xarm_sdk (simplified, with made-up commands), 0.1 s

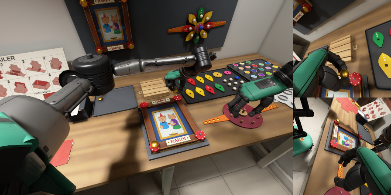R 546 -86 122, 0 0 -100, -40 91 0, 35, tips 15 22 124, 24 72 125, 7 72 125, -10 40 66, -21 39 60. L 611 183 92, 0 1 -100, -40 -92 -1, 19, tips 15 -27 125, 24 -60 125, 6 -62 125, -10 -42 56, -22 -42 51. Base. Head 30 35. Camera 141 44 482, 62 41 -67, 49 -87 -7
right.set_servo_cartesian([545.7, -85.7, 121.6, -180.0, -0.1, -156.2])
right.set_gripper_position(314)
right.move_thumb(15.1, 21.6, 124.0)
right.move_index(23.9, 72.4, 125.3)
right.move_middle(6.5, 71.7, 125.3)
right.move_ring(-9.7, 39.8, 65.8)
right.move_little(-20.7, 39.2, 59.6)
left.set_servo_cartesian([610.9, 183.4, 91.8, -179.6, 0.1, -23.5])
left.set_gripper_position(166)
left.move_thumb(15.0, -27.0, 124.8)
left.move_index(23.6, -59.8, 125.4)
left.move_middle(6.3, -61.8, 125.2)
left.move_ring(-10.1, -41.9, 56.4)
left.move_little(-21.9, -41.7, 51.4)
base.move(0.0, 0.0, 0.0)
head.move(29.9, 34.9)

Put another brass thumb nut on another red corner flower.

right.set_servo_cartesian([545.3, -85.6, 121.8, -180.0, -0.1, -156.2])
right.move_thumb(15.2, 21.1, 124.5)
right.move_index(23.8, 72.1, 125.0)
right.move_middle(6.4, 71.1, 124.9)
right.move_ring(-9.8, 39.8, 66.3)
right.move_little(-21.2, 38.7, 59.9)
left.set_servo_cartesian([613.1, 168.8, 74.4, -179.6, 0.1, -18.6])
left.set_gripper_position(34)
left.move_thumb(15.5, -36.2, 122.6)
left.move_index(22.8, -55.1, 124.5)
left.move_middle(6.1, -57.3, 124.2)
left.move_ring(-10.2, -42.1, 56.3)
left.move_little(-21.6, -41.7, 51.3)
base.move(-0.1, 0.1, 0.0)
head.move(29.9, 34.8)
